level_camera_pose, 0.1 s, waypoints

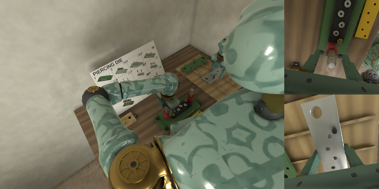R 389 719 679, 0 100 0, 57 0 -82, 58. L 51 674 408, 0 100 1, 57 1 -82, 56. Base. Camera 779, -9 79 61, 99 12 0
R597680420500600500557500418058 L513668352500600501557501418056 B500500500

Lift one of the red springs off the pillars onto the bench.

R598690421500600500557500418048 L513668352500600500556500417056
